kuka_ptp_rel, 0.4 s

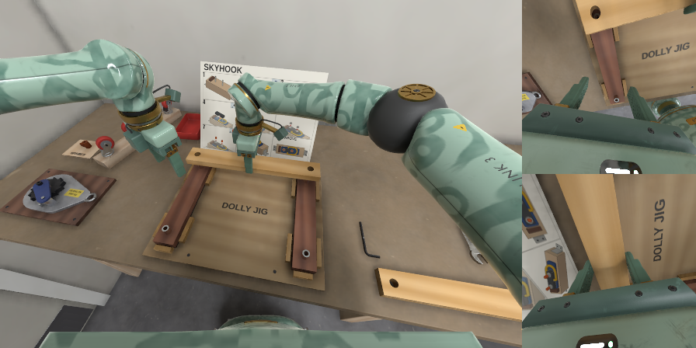R joints 96 -1 -102 60 -112 95 -48, 536 29 86, 0 1 -100, -98 17 0, 56. L joints 109 49 -101 110 130 -103 56, 451 221 168, 0 0 -100, -59 -81 0, 71. Torso joints 355. Base. Head 0 50. Camera 138 0 502, 64 0 -77, 0 -100 0

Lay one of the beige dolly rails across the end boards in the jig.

R: PTP_REL {A1 -0.77, A2 -0.38, A3 -0.17, A4 -0.52, A5 -0.23, A6 -0.61, A7 0.22}
R: GRIP(45.5)
L: PTP_REL {A1 -0.02, A2 -0.02, A3 0.01, A4 -0.07, A5 0.00, A6 0.00, A7 -0.05}
